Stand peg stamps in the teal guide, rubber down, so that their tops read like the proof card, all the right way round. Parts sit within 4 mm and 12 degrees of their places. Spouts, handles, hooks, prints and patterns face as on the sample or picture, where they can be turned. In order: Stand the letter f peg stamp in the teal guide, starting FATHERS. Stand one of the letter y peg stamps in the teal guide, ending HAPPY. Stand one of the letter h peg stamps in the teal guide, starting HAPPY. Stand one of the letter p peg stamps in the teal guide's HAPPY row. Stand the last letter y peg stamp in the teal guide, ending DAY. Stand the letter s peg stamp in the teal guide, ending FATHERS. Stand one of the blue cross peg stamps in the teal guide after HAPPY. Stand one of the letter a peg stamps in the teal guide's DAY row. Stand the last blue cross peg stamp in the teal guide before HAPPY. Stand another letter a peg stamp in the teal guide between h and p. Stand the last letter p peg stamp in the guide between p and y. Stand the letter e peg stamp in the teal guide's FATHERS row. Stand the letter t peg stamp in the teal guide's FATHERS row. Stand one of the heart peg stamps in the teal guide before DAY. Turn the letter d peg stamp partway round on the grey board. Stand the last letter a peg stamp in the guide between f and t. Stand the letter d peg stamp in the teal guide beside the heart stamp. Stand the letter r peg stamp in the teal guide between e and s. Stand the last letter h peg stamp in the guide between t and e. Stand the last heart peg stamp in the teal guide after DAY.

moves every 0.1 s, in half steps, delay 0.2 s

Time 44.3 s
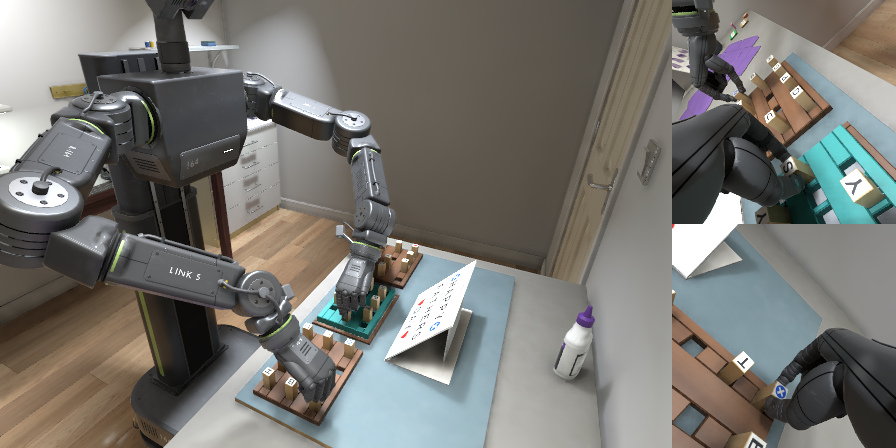C527 R493635359499600500590500456003t512528604i514551605m505537556r492533551l482533545e406554356 L508635411500600500546500589006t513474604i513449605m506463553r491465547l482465543e510563499

R507426521m500501499r500501498l500501499e498466496 L499482503t500503500i500497500e503484501
R518440543e516474501 L499470507500494500500t500508500i500491500m500500502r500500502l500501503
R531462568500502500500e542484507 L503458519500484500500t500509500i500490500m500501506r500501503
R537480580 L508460532499470498500m500501506r500502504l500502505
R535492576t502510497m500500499r499501499l500501499 L512472550499458498500m500500506r500501505l500500503
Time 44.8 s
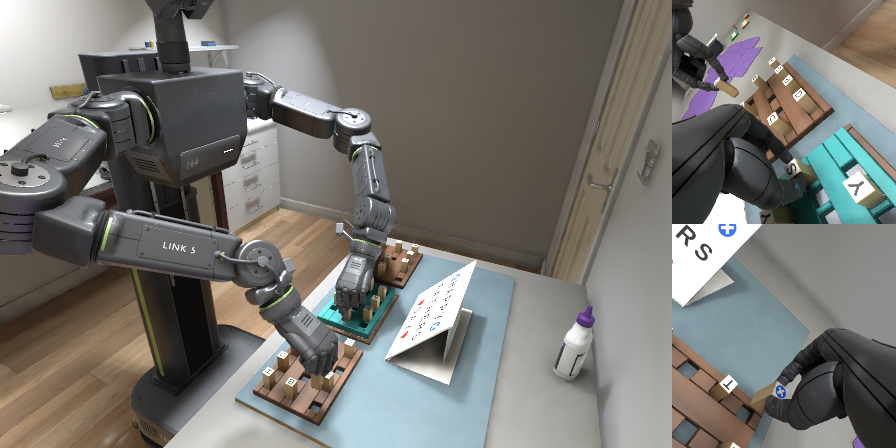C527 R494622362500600500590500456004t512528604i514551605m505537553r492534548l482534543e405549356 L508633412500600500546500589012t513478604i513444605m506463554r491465548l482465543e511560499

R530496566 L513484559500448500500
R526498559 L514490565500442500500t500501500i500499500r500499503l501500501
R524498555 L511494569501440502500r500500502e507420526
R523500553 L510498571500440504500l500500501e513484563
R523498553499502498500e531504511 L510498571499438503500l500500501e514542596
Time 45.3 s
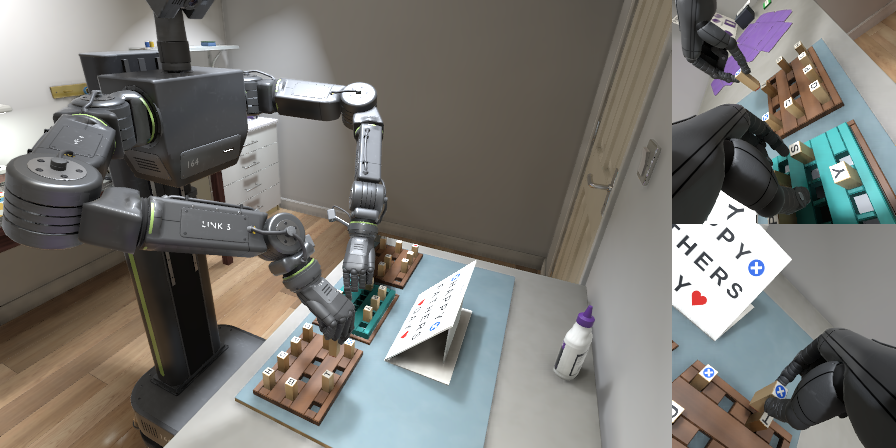C527 R502620378500600500590500456004t513528604i514551605m505538552r491535547l482535542e417550359 L511628422502600500513499599022t513485604i513437605m506463562r491466554l482466548e515540507

R523498553e541506517 L516498570498436501500m499500501
R526498559500502500500e550508523 L523498578497426499500
R534500575e561512531 L529500600499406498500
R542502589e573512541 L533504620499388498500
R544506597500502500500e578516550 L535510633499378498500e484546587
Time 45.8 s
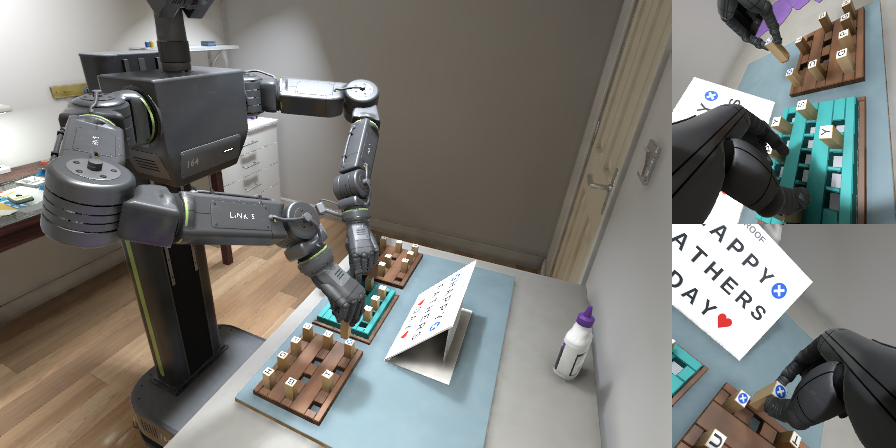C527 R507620389500600500589500455004t513528604i514551605m505538552r491535547l482535542e426551363 L514628438499600501466499594023t513485604i513436605m505463562r491466555l482466549e517550528

R540508590e571516549 L531512621499388498500e486530559
R528508567e552514539 L523512592499414498500e491518534
R517506541 L513508556501446497500
L505506527502472499500
R501500506 L499502512
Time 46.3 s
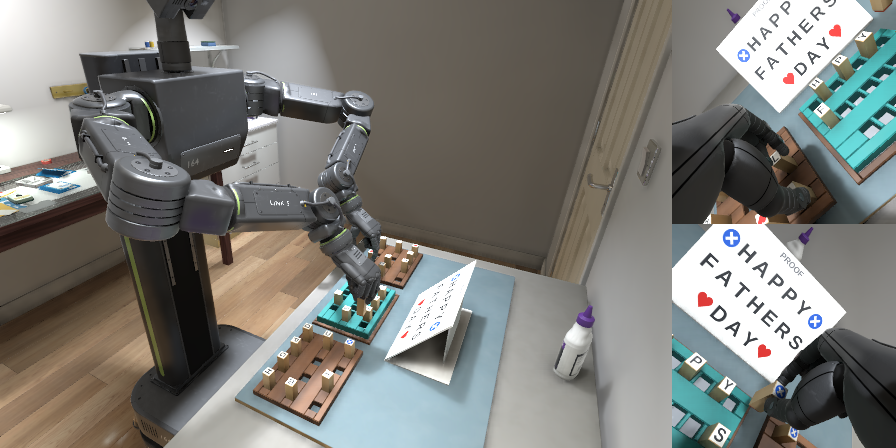C527 R516622406499600500589500454004t513528604i514551605m505538552r491535547l482535542e439554371 L521630461500600499411500545023t513485604i513436605m505463563r491466555l482466549e514557541

L497500504
hold
R498498501
hold
hold
hold
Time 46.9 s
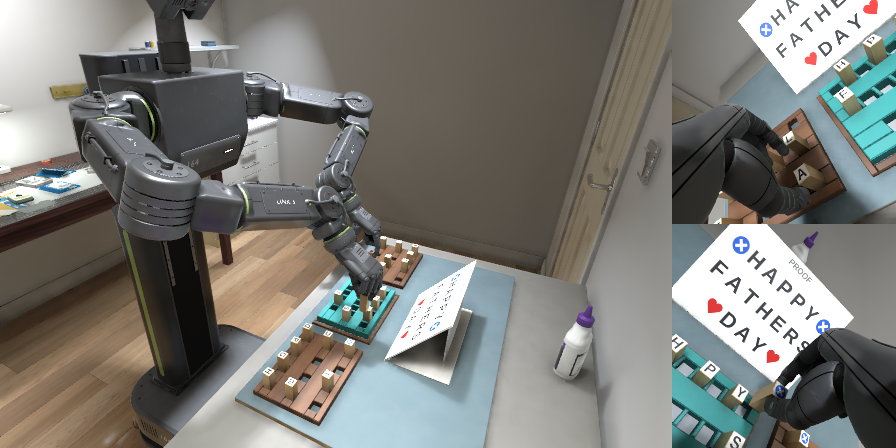C527 R516622408500600500589500454004t513528604i514551605m505538552r491535547l482535542e440554372 L521630463500600500407500538023t513485604i513436605m505463563r491466555l482466549e514557541

R496498497 L499500498
hold
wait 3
R499508498500502500500 L498508501t500496500i499504500l501501501
R501518497 L499518503t500490500i499510500
R501534497500502500500 L499528503t500488500i500512500
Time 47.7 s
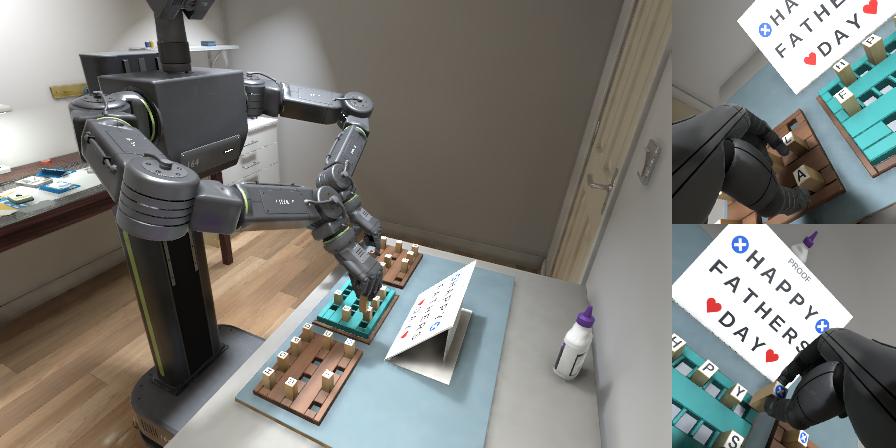C527 R516622407500600500589500454004t513528604i514551605m505538552r491535547l482535542e439554372 L521630463500600500407500538023t513485604i513436605m505463563r491466555l482466549e514557541

R499544498 L498530501i500507500
R497548499 L498524501t500496499i501506498m500500499r500500499l500500499
R496546500 Lt499500500i500503500m501500500r500499500l500500499
R496538500 Lt500500499i500502500
R496530502e505514509 Lt501494499i501505499m500500499r500500499
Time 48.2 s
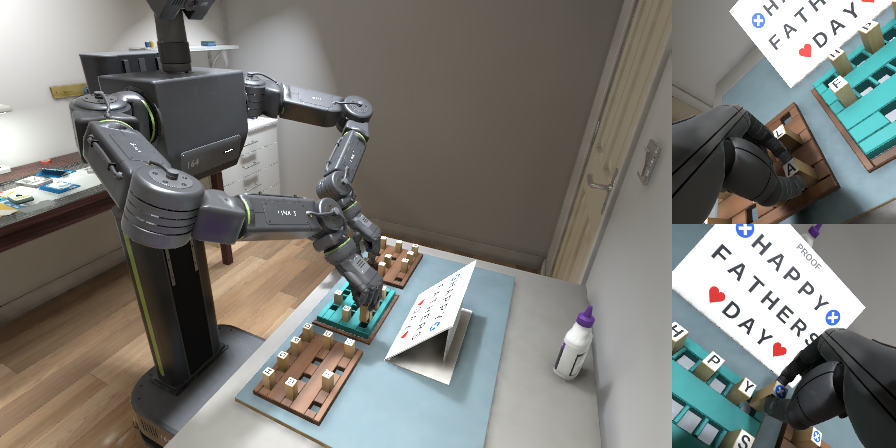C527 R516630407499600500588500453004t513528604i514551605m505538552r491535547l482535542e440560373 L521636463500600500407500538006t513474604i513448605m505463562r491466555l482467550e514560540

R496520502 Lt502489497i502510497m500500497r500500497l500500498
Lt502488497i502511496l501500498
Lt501489497i501511496m500500497r500500498l501500498
L499500498m500500497r500500498l501500498
Lr500500498
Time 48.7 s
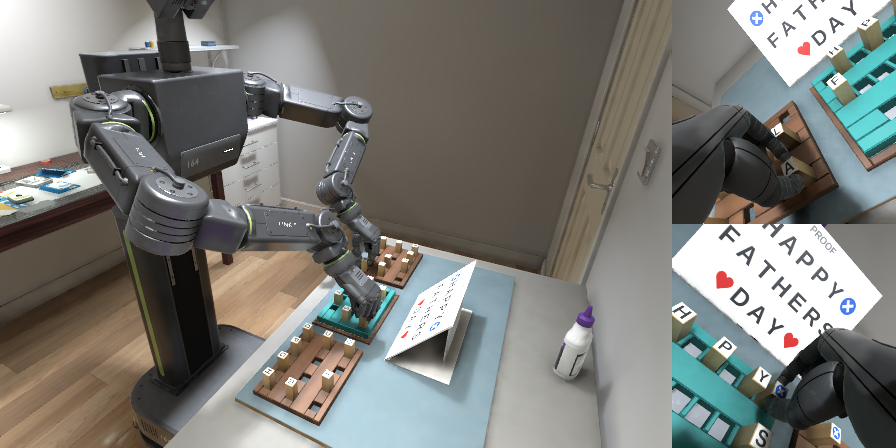C527 R516635407500600500588500453004t513528604i514551605m505538552r491535547l482535542e440561374 L521636463500600500407500538004t513473604i514449605m506463560r492466553l482467548e514560540

Lm500500497r500500498l500500498
Rt500505498i500495498r500501500 L498494501
R500498500t500501500i500499500r500500499 L498484501m500500498r500500498l500500498
Rt500499500i500501500r500499500 L498464501m500500498r500500498l500499498
Rt500499500i500502500r500499500 L498442501
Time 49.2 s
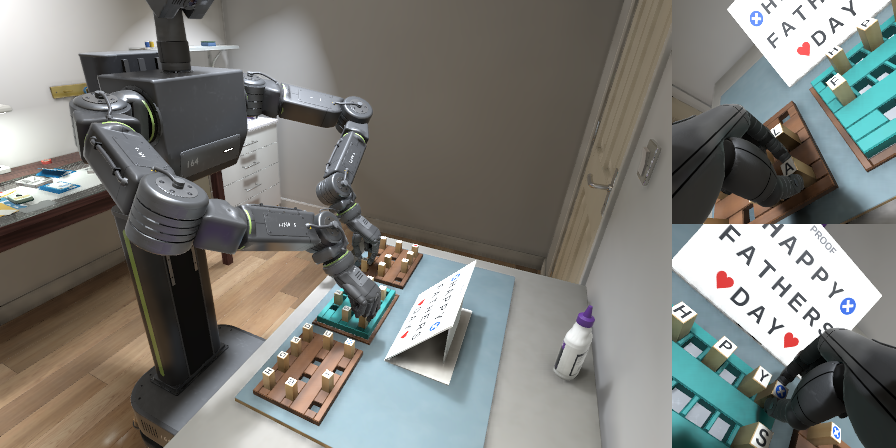C527 R516635407500600500588500453004t513528604i513551605m505538552r491535547l482535542e440561374 L521636463500600500407500538004t513473604i513450605m506463556r492466550l482467545e514560540

R497492499t500498500i500502500 L494428489500502500500e507462501
R496482500t500497500i500503500r500501500 L485426472m500499499r500499499l500499499e512456476
R494468492t500491500i500508500m500499504r500500503l500498502 L469440437500506500500e519450427
R489458479t500490500i500509500m500500505l500498504 L449464398500508500500e520438370
R479462450i500507500m500500506r500499506l500499503 L437484370500510500500e511442334
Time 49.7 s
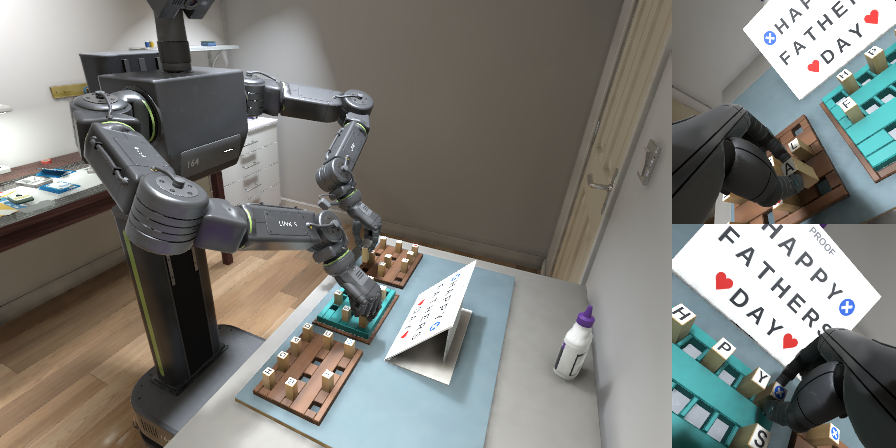C527 R516633407500600500588500453010t513524604i513555605m505537553r492535547l482535542e440560373 L520624461500600500408500539004t513473604i513450605m506462553r492466548l482466543e516553538

R462478414m500500505l501500505 L431496358502510499500r500499499l500499500e494450320
R455498404500498500500m500500504r500500502 L438504377502510499500e482474349
R461510417m500500503r500500502 L453506410e480492393
R475512448 L472504447
R487506475r500500502l500500501 L486502478498502501500
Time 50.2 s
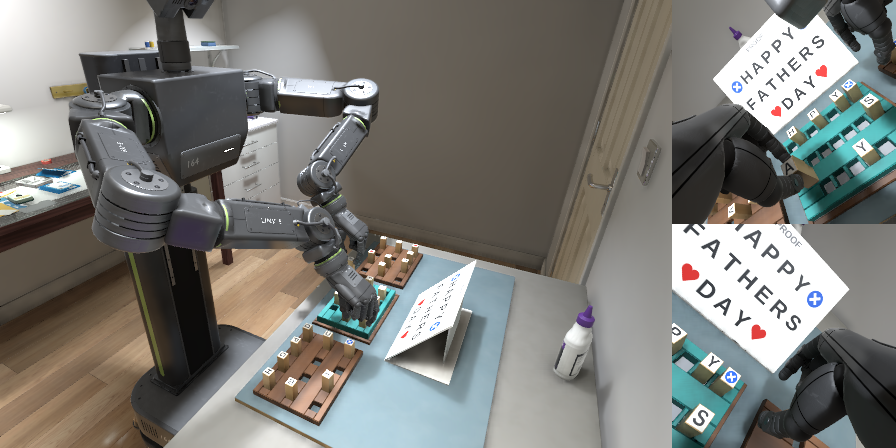C527 R510629393500600500588500453023t513515604i513563605m505537561r492534553l482533549e429556365 L508622435500600501411500545004t513473604i513450605m506462553r492465547l482465543e515544506

hold
hold
R498500501
Ri499501500
hold
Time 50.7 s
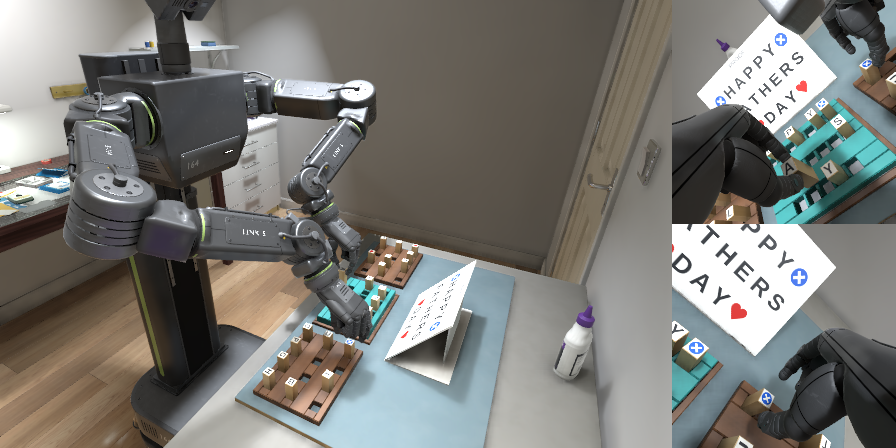C527 R508630388500600500589500454023t513515604i513563605m505537562r492534555l482533550e427556364 L506622430500600500411500546004t513473604i513450605m506462553r492465547l482465543e514545503

hold
R500498504 L499500503
L500500504
hold
hold
hold
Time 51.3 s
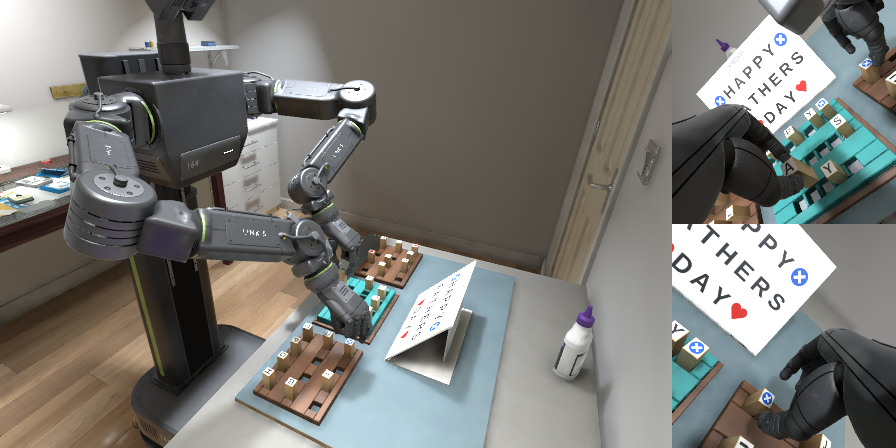C527 R508630388500600500589500453023t513515604i512564605m505537562r492534555l482533550e427556364 L506622430500600500411500546004t513473604i513450605m506462553r492465547l482465543e514545503

R499510503t500503500i500497500 L499506503
R500520500t500508500i500492500 L501516502
R500528500t500512500i501488500 L501532502
R500530500t500511500i501488500 L500542500
R498524501t500503499i500497499e505508506 L498546501
Rt501507498i501492498m500500498r500500498l500500498 L498544501
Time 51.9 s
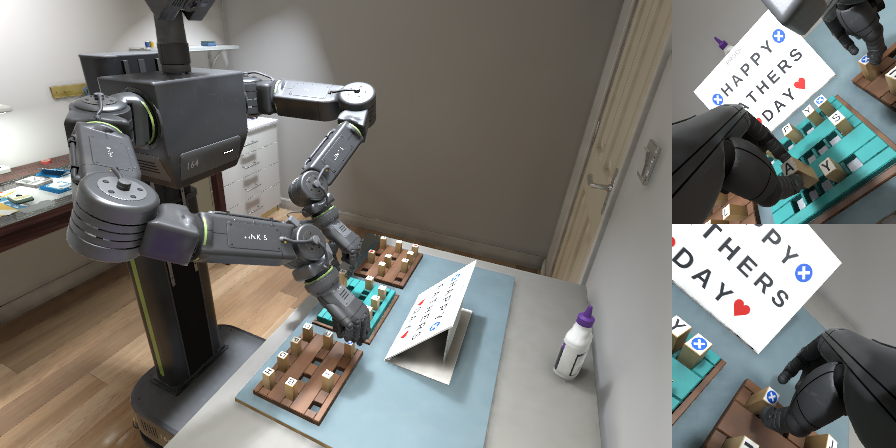C527 R508633388500600500589500454013t513522604i513557605m505537562r492534555l482533550e427558364 L506625430500600500411500546004t513473604i513450605m506462553r492465547l482465543e514547503

Rt501511496i502489496m500500497 L497538504
R499502503r500500497 L498530505
Rt501510497i501491497m500500497l501500498 L500518504
Rr500500498 Lt502488496r499499500
Rm500500497r500500498l501500498
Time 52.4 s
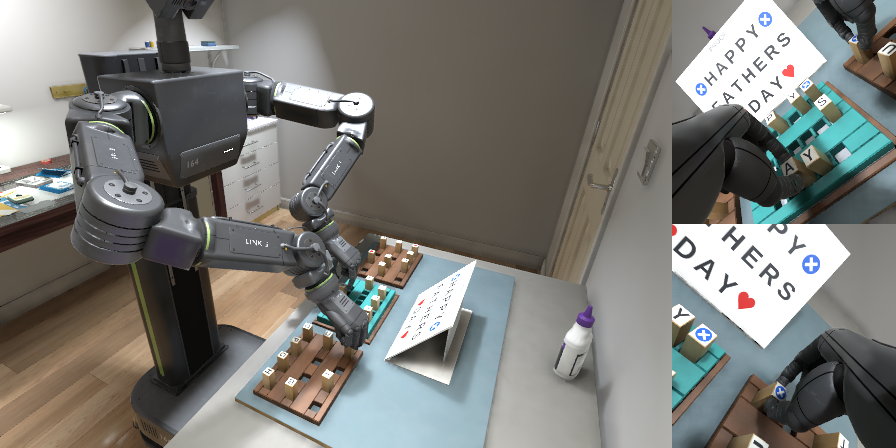C527 R508636388500600500588500453004t513527603i514550605m505537559r492534553l482533548e428559365 L506634431500600500411500546004t513473604i513450605m506462553r492465547l482465543e513553502

Rr500500498l500500498 L498500501
hold
Rm500500498r500500498l500500498
hold
R498498501 Lt501492498i501508498
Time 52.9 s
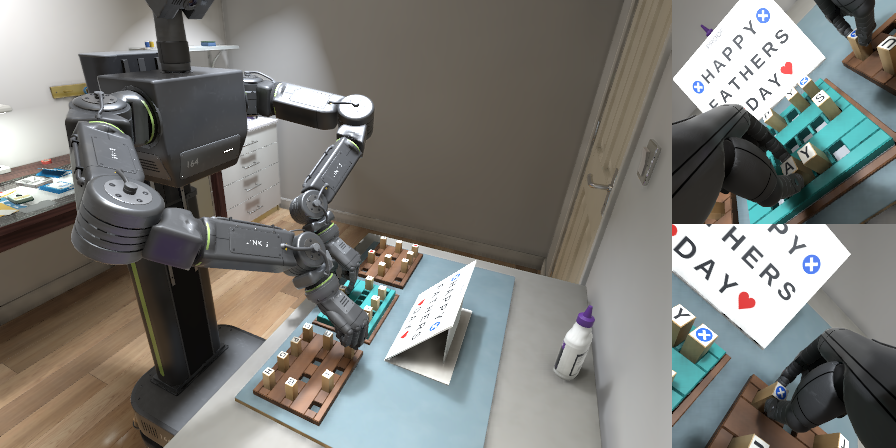C527 R508636388500600500588500453004t513527604i513550604m506537556r492534550l482533545e428559365 L506635431500600500411500546004t513472604i513449605m506462553r491464547l482465543e513554502

R498488501m500501498r500501499l500501499 Lt500497499i500503499
R499476503 L499498503t500501500i500499500
R499452503 Lt500501500
R500432504 L499496503t500502500i500498500
R505424513r499501499l500501499 L498488501t500502500i500498500
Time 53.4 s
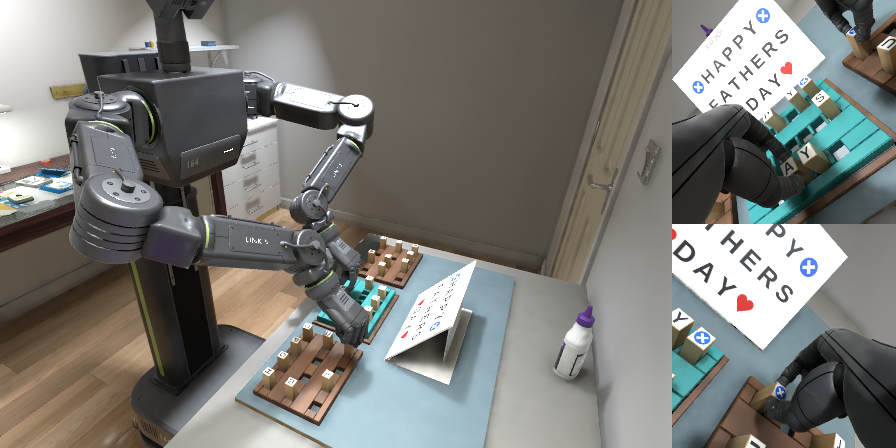C527 R508634388500600500589500453005t513527604i513550605m506538553r492534548l482534543e428559365 L506635431500600500411500546006t513474604i513448605m506462553r491464547l482465543e513554502

R513430529e518464504 L499478503500502500500t500506500i500494500m500500501r500501501l500501501
R524452555e539476518 L507466510500510500500t500510500i500490500m500500502r500500503l500502504
R533472577e558492533 L524458524500522500500m500500505r500501504l500501503e514454540
R542488593e569506545 L555466550500552500500m500500505l501501504e522444590
R545494600e573510554 L584478576500582500500m499500505r500502503l501501503e524448636
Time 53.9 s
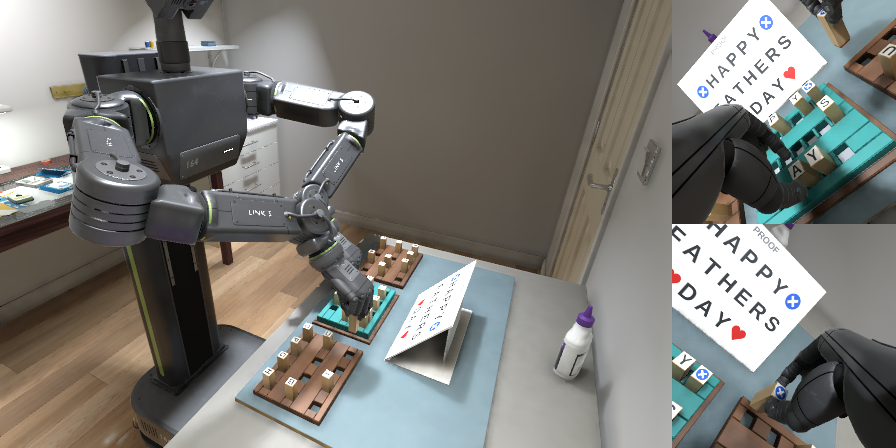C527 R512621396500600500589500454005t513527604i513550605m506538553r491535547l482535543e432552366 L507630432500600500414499551020t513483604i513438605m506462556r491464550l481466546e515549505

R546498602e575514562 L603490598501602502500i500499500m499501504r500501504l501501503e515464663
R544498599e569512563 L606496605499612503500m500501503r500501503e502454634
R534498579e555510553 L590496586496594500500e497440572
R521500554 L564494559494566501500r500500501l500500501e494432514
R513500534 L547492534495542498500e495444482
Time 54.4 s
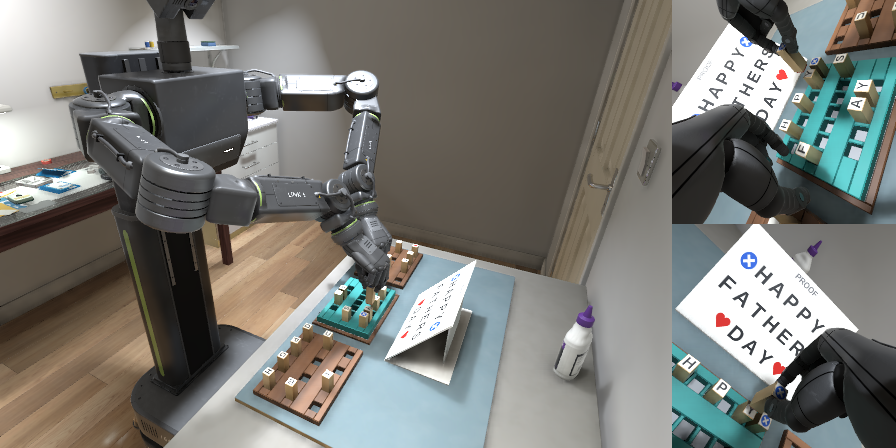C527 R522620416499600500588500453005t513527604i513550605m506538553r491535547l482535543e446554378 L526629450498600503464497593023t513485604i513436605m505463562r491466555l482467549e517539530

R510500524 L542494523497530495500e498494510
R508500525 L538496521497528495500e498548548
R508500525 L530498527499530498500e497582572
R509500527e509504513 L526500532498532501500e492588567
R510498524e515502519 L526500532500532500500e489576548
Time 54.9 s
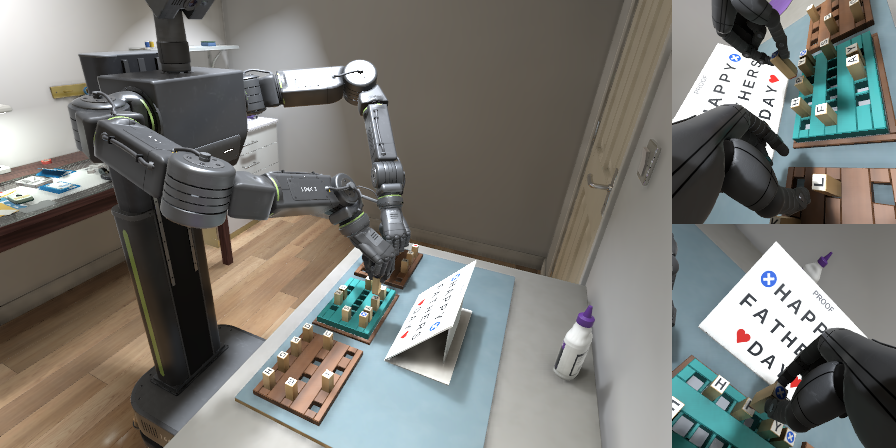C527 R524621422500600500589500453005t513527604i513550605m506538553r491535547l482535543e450555382 L535628456500600501489499599023t513485604i513436605m505463562r491466555l482467550e516539536

R511502530e519504528 L537502537500540500500e490574532
R521504550 L562508558502562499500e492576506
R528508562 L578512572500578500500e495572478
R525508557 L565512565496572502500e499554462
R518504538 L543506543496552500500
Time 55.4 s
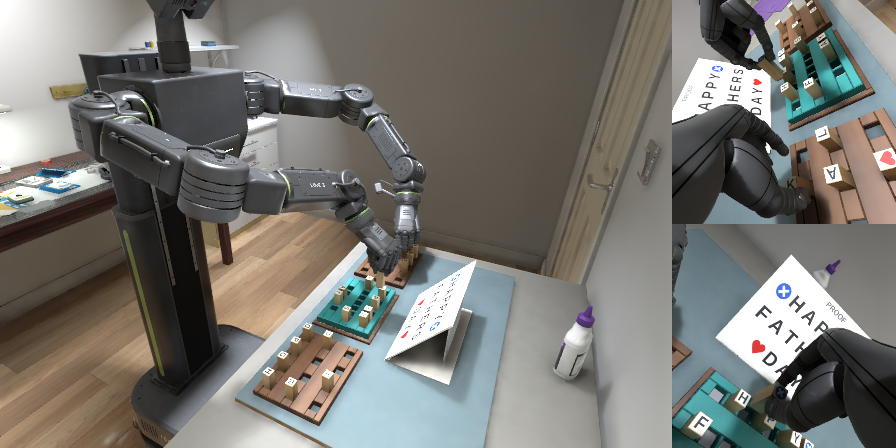C527 R528621429499600500588500453005t513527604i513550605m506538553r491535547l482535543e454556387 L544629464500600502519498598023t513485604i513436605m505463562r491466555l482467550e515552543

R506502520 L517502520497528499500
R499498507501500497500 L505498506
hold
R498498501
hold
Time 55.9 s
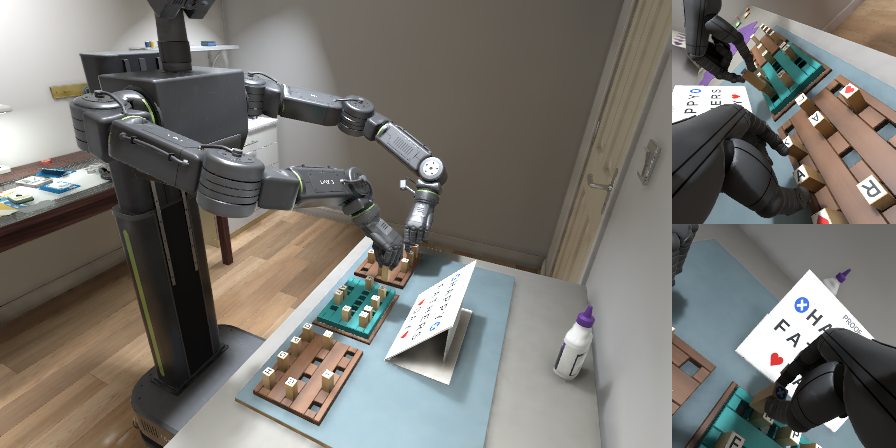C527 R531622436500600500589500453005t513527604i513550605m506538553r491535547l482535543e458557394 L552630472500600499546501589023t513485604i513436605m505463562r491466555l482467550e515559538

hold
hold
R496498497
R495498496 L495498496
R495498496
hold
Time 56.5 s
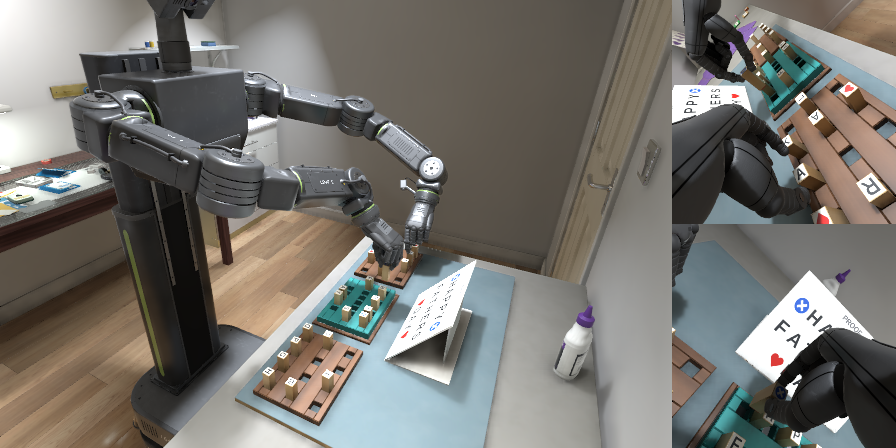C527 R531622435500600500589500453005t513527604i513550605m506538553r491535547l482535543e458557394 L552630472500600500546500589023t513485604i513436605m505463562r491466555l482467550e515559538

hold
hold
R499506498 L496508500t500496500i500504500
R499516498 L496518500t500491500i500510500
R499532498500498500500 L495528498t500489500i500512500
R499542498 L496530497t500490500
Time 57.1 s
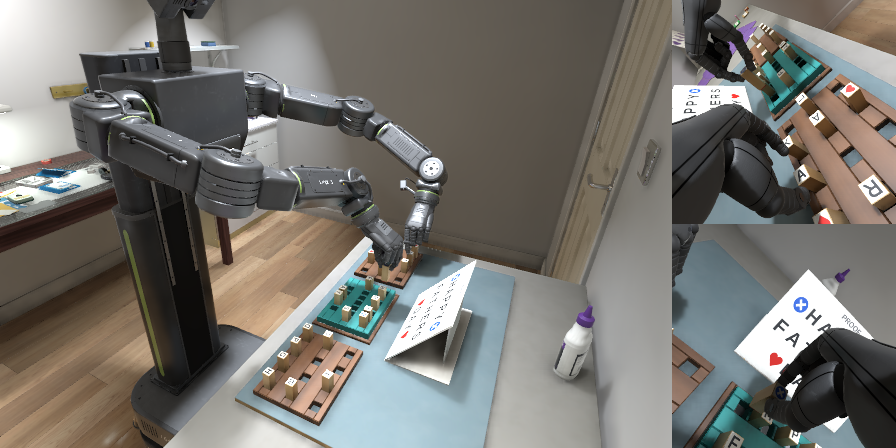C527 R531622435500600500589500453005t513527604i513550605m506538553r491535547l482535543e458557394 L552631471500600500546500589022t513484604i513437605m505463562r491466555l482467550e515559537

R497546499 L497522499t500497500i500506500
R497544499500500500500 Lt500498500
R497538499 L498504501t500498499i501505498
R496530497 Lt501493498i502508497m500500498r500500498l500500498
R496518500 Lt501489496i502511496m500500497l501500498
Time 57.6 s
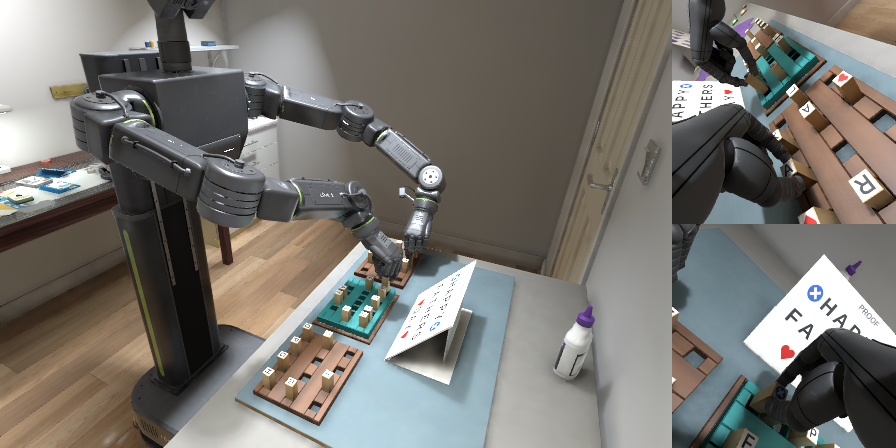C527 R531631435500600500589500454005t513527604i513550605m506538553r491535547l482535543e457562396 L552636471500600500546500589006t513474604i513449606m505463562r491466555l482467550e514562536

Lr500500497
Lt501489497m500500497l501499498
Lr500500498
Lm500500497r500500498l500500498
hold
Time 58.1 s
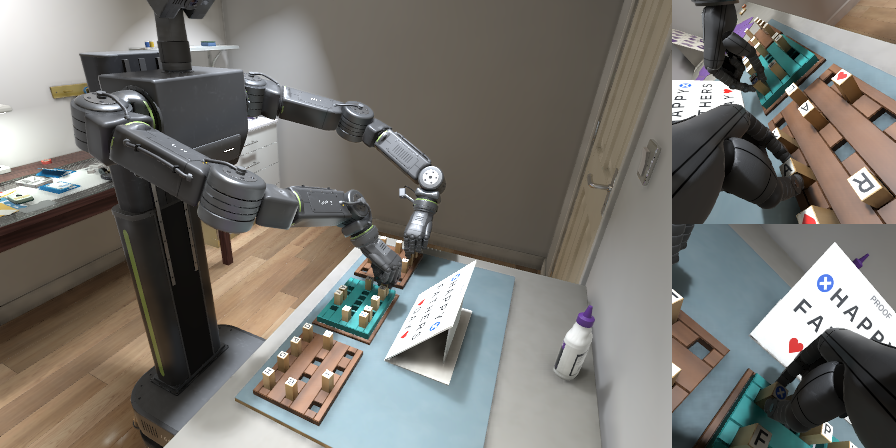C527 R531635435500600500589500454004t513527604i513550605m506538553r491535547l482535543e457565397 L552636471500600500546500589004t513473604i514450605m506463558r491466552l482466547e514562535

Rt501505499i501495499 L497492499m500500498r500500498l500500498
R499498498t500499500i500499500 L497482499m500500498r500499498
Ri500501500 L497462499
Rt500499500i500502500 L497442499m500500498r500499498l500499498
R497492499t500498500i500502500 L493428495500496500500e506460520
R496482500t500497500i500503500e504486498 L487426484500486500500e505456522
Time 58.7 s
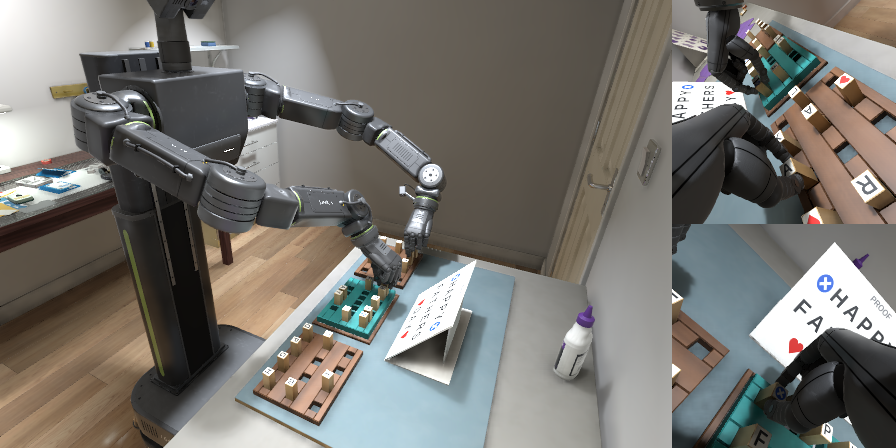C527 R531635435500600500589500454007t513526604i513551605m506538553r491535547l482535543e457565397 L552634471500600500546500589004t513473604i513450605m506463555r492466549l482467545e514561536

R493470495t500491500i500509500m500498503r500499503l500499503 L479440468500468500500e503458523
R485458488t500491500i499509500m500500505 L468462447500448500500
R466460468i499507500m500500505r501498504l501498505 L460482431500432500500m500499499r500499499l500499500
R439470444m500500505r500500505l500499503 L451492419500422500500
R418484425500498500500i500502500m500499504r500500504l500500502e440478411 L450494418498422501500e512432462
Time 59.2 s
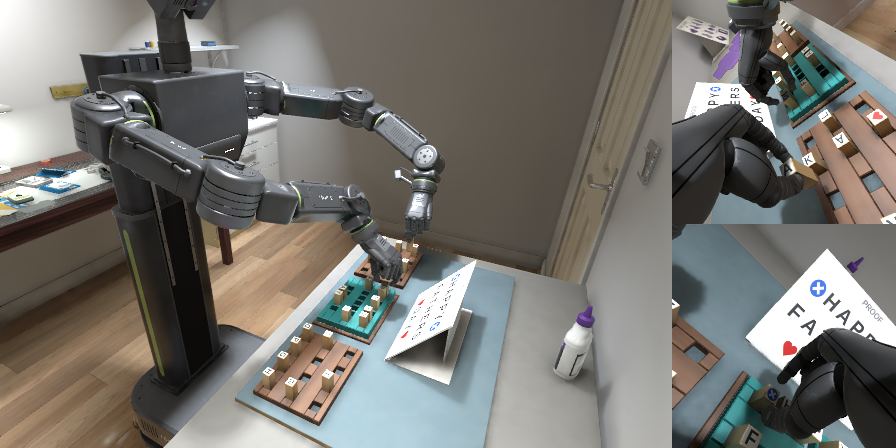C527 R530630434500600500589500454020t512517604i513561605m506537557r491534550l481534545e456561392 L549621465501600501527499596004t513473604i513450605m506463553r492465547l482466543e515551542

R411492420m500499503l500500501e432480413 L453496423497428499500e508416437
R411498420r500500502l501499502e428484418 L456496433498434501500e509426430
R407500417e418486421 L454498434498432501500e503474440
R402500411501498502500m500500501e406484418 L451498428498428501500e508522451
R394502404e390484419 L454498420497420499500e504548442
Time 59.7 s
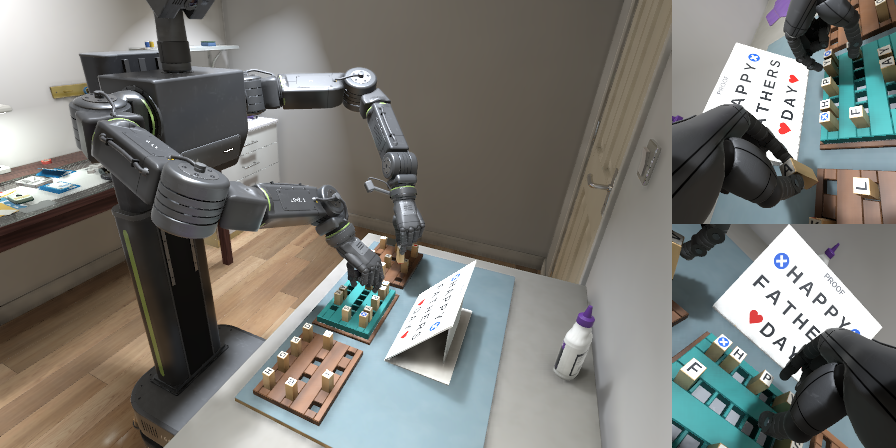C527 R514627419501600500589499455023t512515604i512564605m506536562r492534555l482533549e442557375 L540621450500600502475498597005t513473604i513450605m506462552r492464547l481465543e517538532

R390504402e380484425 L456496415495416496500e501550423
R389510400e374488435 L457498417495416496500e496546405
R394516404498498501500e374490448 L458502418496418497500e492540394
R413516424e396492464 L464504435496434497500e488532403
R439512448 L472504456497454499500
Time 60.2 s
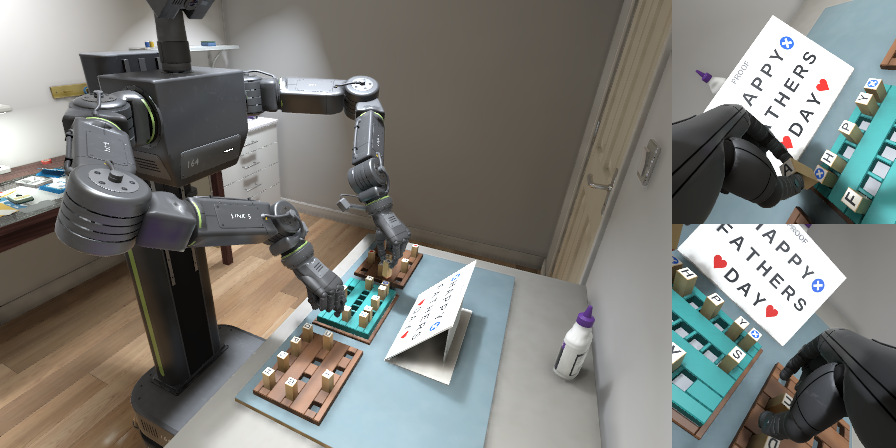C527 R492628399500600500590500456023t512515604i512564605m506536562r492534556l482532550e417554359 L530621433499600501427499568004t513473604i513450605m506462552r492464547l481465543e517547516

R466508473 L484502479499474498500
R486502489501500502500 L494500492
R495500498
hold
hold
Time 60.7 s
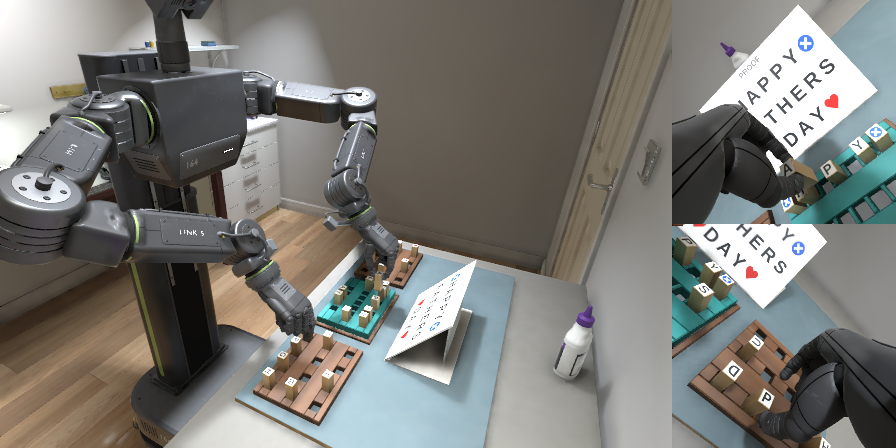C527 R482630390500600500590500457023t512515604i512564605m506536562r492534556l482532550e407553356 L526622425500600500412500547004t513473604i513450605m506462552r492464547l481465543e515549506

hold
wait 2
R502498504 L500500504
R503500505 L501500506
hold
Lt502489497
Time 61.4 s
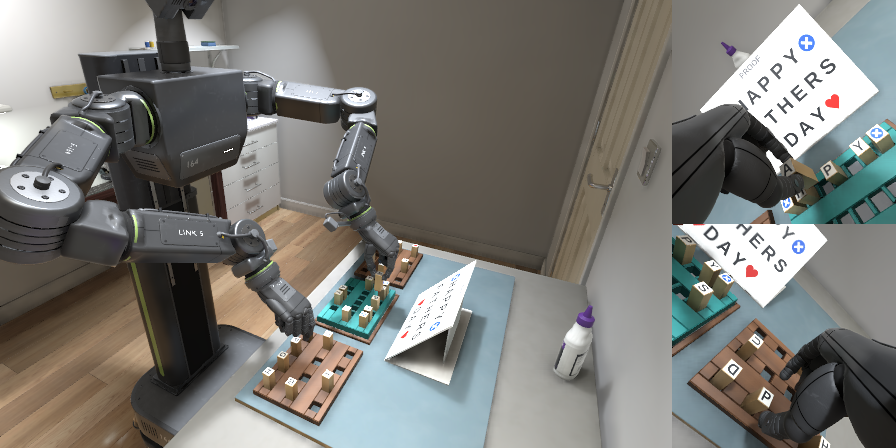C527 R482630389500600500590500457023t512515604i512564605m506536562r492534556l482532550e408553356 L526622425500600500411500547004t513473604i513450605m506462552r492464547l481465543e515549507

R499498503
hold
hold
R498508501t500503500i500497500 L500506500
R498520501t500508500i500492500 L500516500500498500500
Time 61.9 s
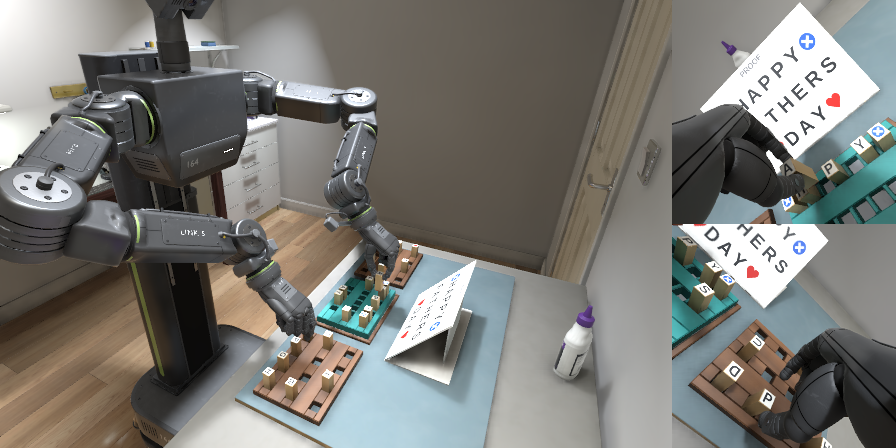C527 R483630390500600500590500457023t512515604i512564605m506536562r492534556l482532550e408554357 L526622426500600500411500547004t513473604i513450605m506462552r492464547l481465543e515549507

R498528501t500511501i500489501 L500534500
R498530501t500510500i501489500 L499546503
R499522503t500505500i500494500 L499548503
R499512503t500503500i500496500 L499544503
R499504503t500501500i500496499 L498536501
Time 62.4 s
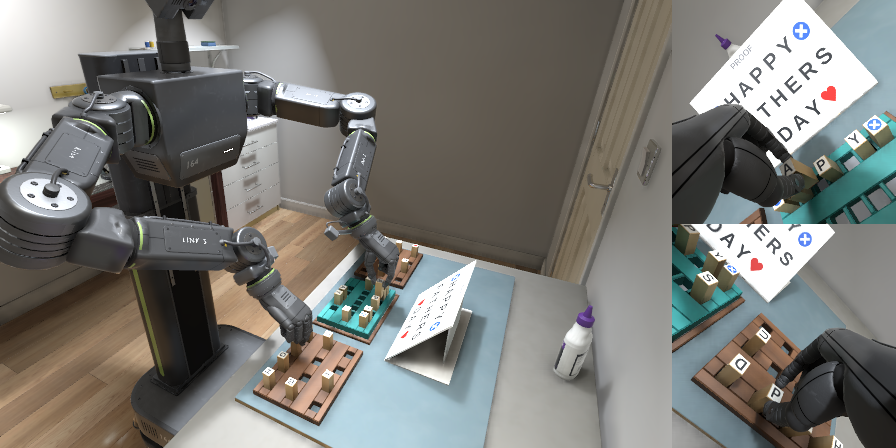C527 R482635390500600500590500457006t512526604i513552606m506536562r492534556l482532550e409556357 L526629426500600501411500546004t513473604i513450605m506462552r492464547l481465543e514554506

Rt501505498i502492497m500500498r500500499l500501499 L498530501
Rt501510497i502488496m500500497r500500497l501500498 L499518503
Rt502512496l501500498 L499510503
Rt501512496m500500497r500500497l501500498
Rl500500498
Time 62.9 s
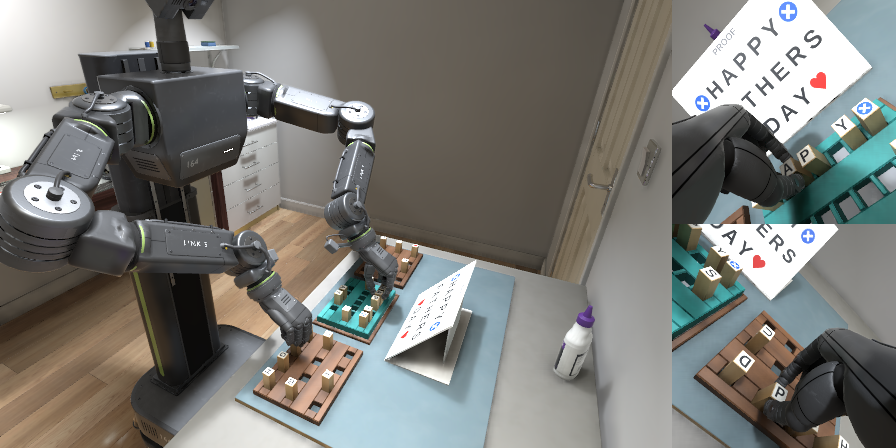C527 R482636390500600500590500457004t513526604i513549605m506536560r492534554l482533548e409557357 L526635425500600500411500546004t514473604i513450605m506462552r492464547l481465543e514558505

Rt501511497i502489496m500500497r500500498l500500498
Rr500500498l500500498
R499494503 Lt501495498i501505498
R499482503m500500497r500500498l500501498 L499498503t501500500i500501500e500494496
R499464503 Lt500501500i500499500
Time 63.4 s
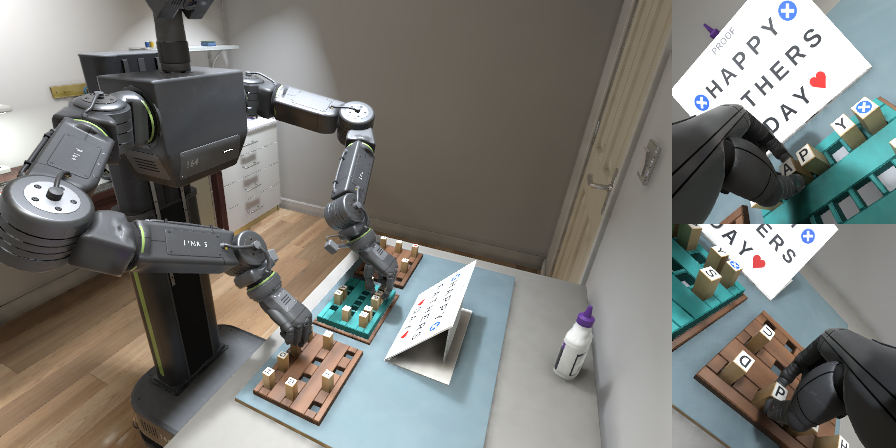C527 R482636390500600500590500457004t513527604i513550605m506536556r492533550l482533545e409557357 L526635425500600500411500546005t514473604i514450605m506462552r492464547l481465543e513558505

R499440503 Lt500501500i500498500
R505428504m500501498r500501499l500501499e495464494 L499492503t500502500i500498500
R512426510e504458495 L498482501t500503500i500497500
R526440520 L499470507500504500500t499508500i499491500m500501504r500500502l501502502
R544462533 L501460520500512500500t499509500i499490500m500501505r500501503l500501502
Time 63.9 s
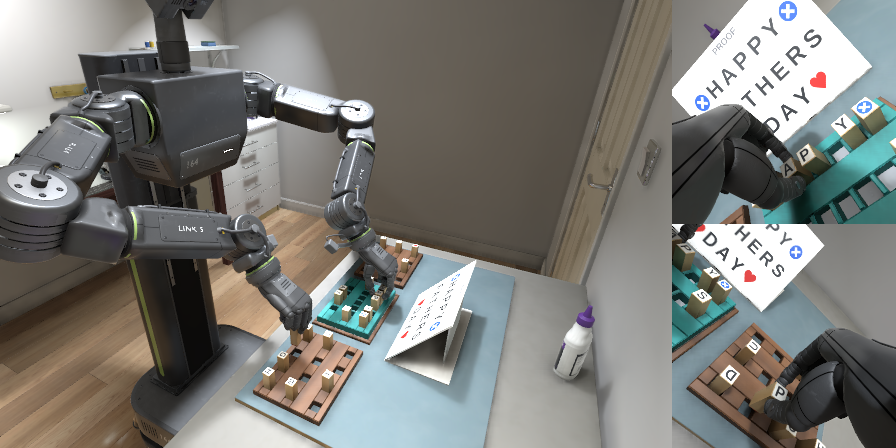C527 R483626390500600500590500457004t513527604i513549605m506537553r492534549l482534543e407553356 L526634426500600500411500546009t514476604i513447605m506462552r492464547l481465543e514557504

R559482544r500501499l500501500 L509460547500528500500m500500505r500502506l500501505
R567494551500502500500 L514472583500552500500i500496500m500500505l500500503
R568496553 L518484617500574500500m500500504r500500503e517454640
R569498554499502498500 L518492639499588503500m500501504r500500502l500500501e506442655
R563498548499502498500r499501499e576504537 L516496638499588503500r500500502l500500501e496442635
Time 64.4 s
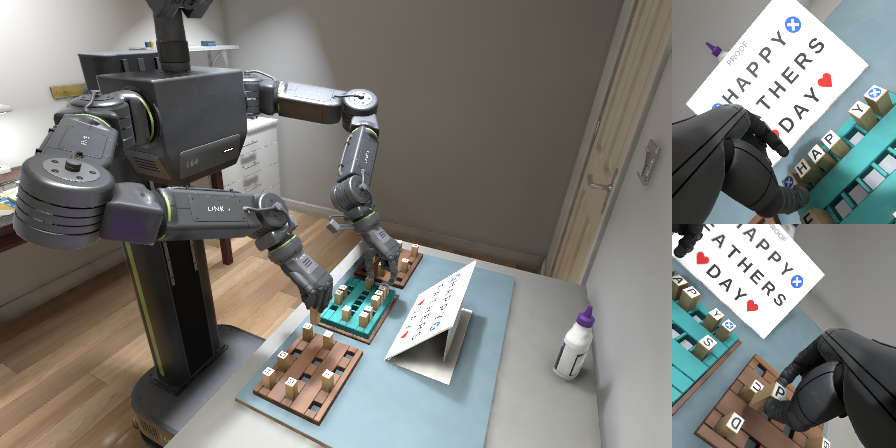C527 R495621398499600500590501456004t513527604i513549605m506538553r492535547l482535543e421550360 L528628437501600501426500567023t512485604i513436605m506463560r492466553l482466547e517550520

R553498540 L513498620499576503500l500500501e487448606
R543498532 L510498598498564501500r500500501l501501502e487450570
R539498527 L509498586498556501500e490440532
R533500524500502500500 L510498576500548500500e491452525
R529498521 L513498563499540498500e488496542
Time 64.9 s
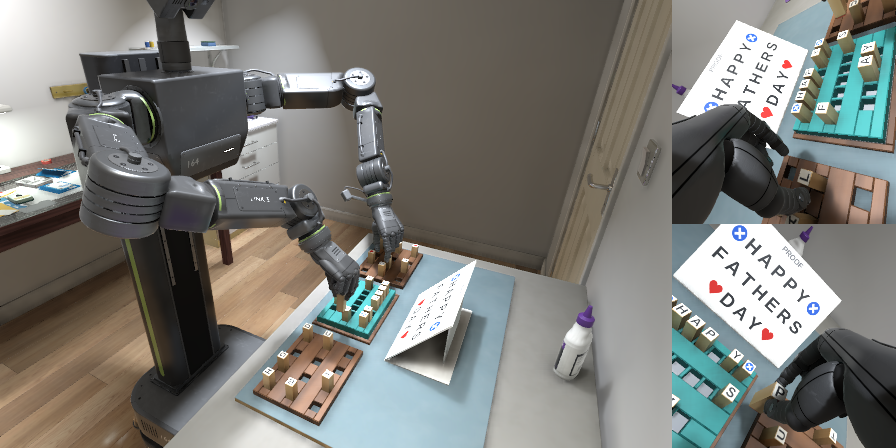C527 R506620406500600500589500455004t513527604i513549605m506538553r491536547l482536543e433551367 L531628461499600501472499596023t512485604i513436605m506464562r492466555l482467550e515539542

R526500520 L511498555499536498500
R524500519 L507500553500536500500
R524500519e515506512 L506500555500536500500e473568570
R526502520e524508521 L508502563500542500500
R537506528499502498500e538508534 L512508588500556500500
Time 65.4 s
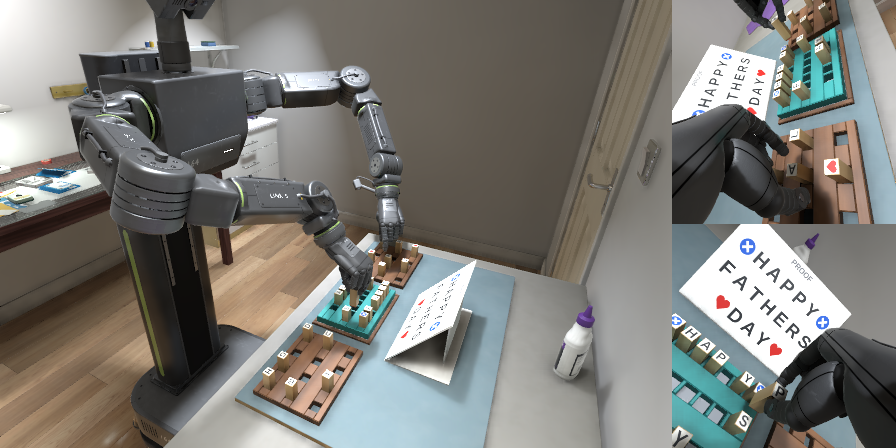C527 R512621410499600500589501454004t513527604i513549605m506538553r491536547l482536543e439551370 L533628472500600501496499600023t512485604i513436605m506464562r492466555l482467550e513541551

R544508533 L512512602500566500500
R540506529 L510512589498558501500
R526504520 L506508560498542501500
L501504529
L498500510
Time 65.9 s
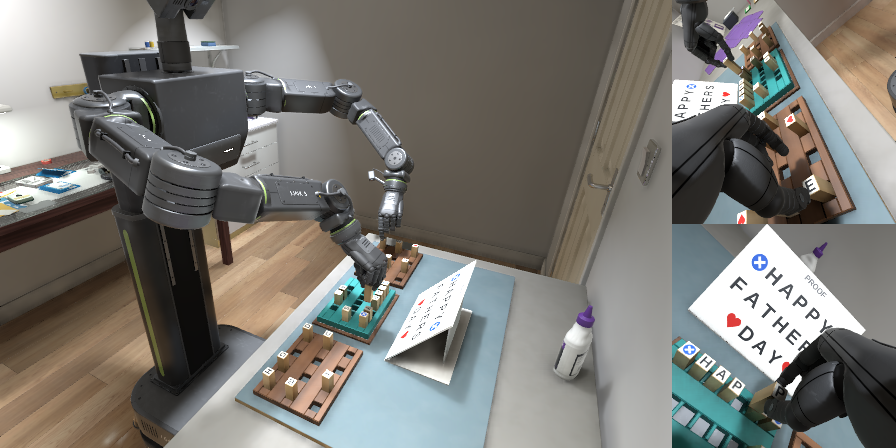C527 R521622417500600499589500454004t513527604i513549605m506538553r491536547l482536543e446553378 L536630491500600500536500593023t512485604i513436605m506464562r492466555l482467550e507552563

hold
L498498501
hold
hold
Rt502512496
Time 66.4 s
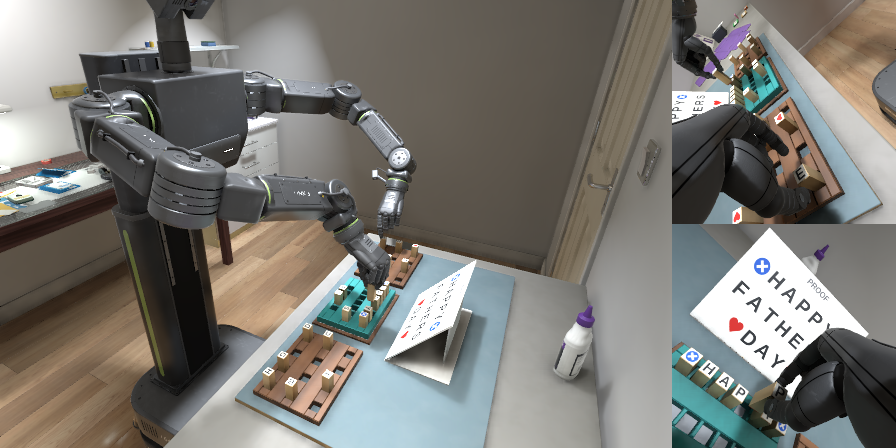C527 R521622417500600500589500454004t513527604i513549605m506538553r491536547l482536543e447554378 L536630492500600500540500592023t512485604i513436605m506464562r492466555l482467550e507552563

hold
R496498497 L495498496
hold
hold
hold
R497500499 L497500499i500501500
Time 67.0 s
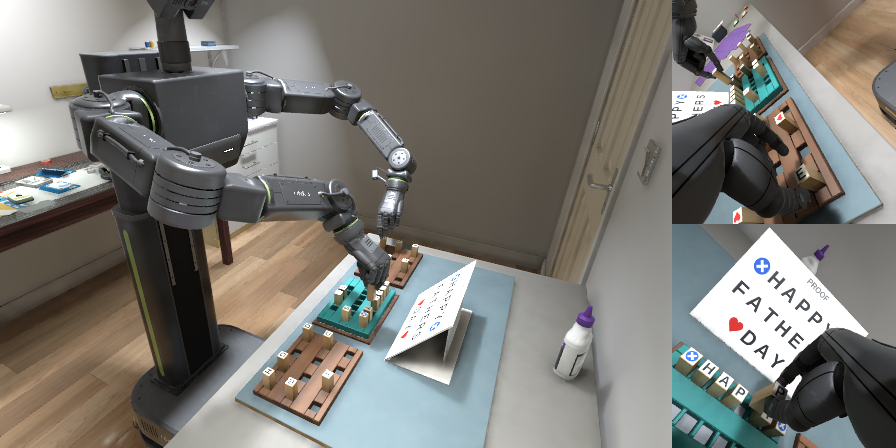C527 R521622417500600500589500454004t513527604i513550605m506538553r491536547l482536543e447554378 L536630492500600500540500592023t512485604i513436605m506464562r492466555l482467550e507552563

R498508496500502500500 L497508499t500494500i500506500
R498516496 L497518499t500489500i500512500
R498532496 L497528499t500489500i500512500
R499544498502502499500 L497530499t500491500i500506500
R499548498 L496522497t500498500i500504500
